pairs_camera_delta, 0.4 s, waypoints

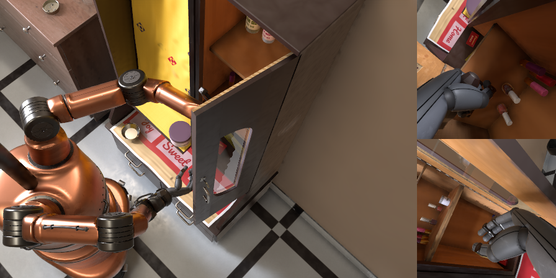R -68 109 1593, 28 -91 30, 85 38 36, 13, tips 12 27 104, 18 52 105, 3 52 105, -11 53 103. L 97 -128 1551, 67 -57 48, 20 -48 -86, 0, tips 29 -57 85, 19 -33 58, 4 -32 58, -5 -26 55. Camera 2425, 3 -39 -92

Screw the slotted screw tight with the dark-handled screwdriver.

R: position x=+0 y=+1 z=+0 rotation rx=+0.0 ry=-0.1 rz=+0.1 thumb thumb_x=+1 thumb_y=+0 thumb_z=+0 index index_x=+0 index_y=-1 index_z=+0 middle middle_x=+0 middle_y=+0 middle_z=+0 ring ring_x=+0 ring_y=+0 ring_z=+0 | L: position x=-1 y=-10 z=-36 rotation rx=+26.6 ry=+24.0 rz=-9.6 thumb thumb_x=-2 thumb_y=-13 thumb_z=-12 index index_x=+0 index_y=+1 index_z=-7 middle middle_x=-1 middle_y=-3 middle_z=-3 ring ring_x=+0 ring_y=+0 ring_z=-2
